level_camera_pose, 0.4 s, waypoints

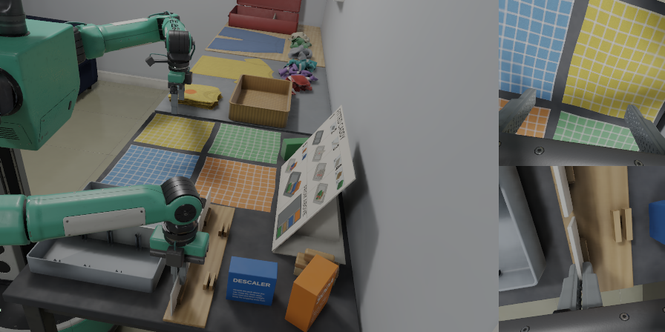R -81 665 575, 0 100 -1, 99 -1 -13, 3. L -187 558 1241, 0 100 0, 4 0 100, 110. Base. Camera 1523, 6 53 84, 99 -11 0
R480666394500600499599499487003 L453639560500600500504500600110 B500500500

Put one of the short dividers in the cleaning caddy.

R479654394501600499599499487000
